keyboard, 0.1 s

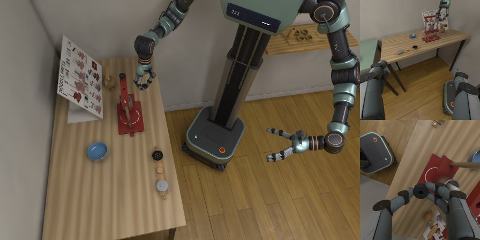R -131 925 798, -6 99 -12, -75 -12 -65, 20, tips 0 -19 145, 12 19 146, -12 18 147. L 436 897 467, -89 41 17, 24 11 97, 126, tips 0 75 145, 12 -74 147, -12 -74 147. Base. Camera 1152, 4 84 54, 100 -5 0

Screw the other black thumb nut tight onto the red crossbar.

R> a1 r4 s4 q2 x15
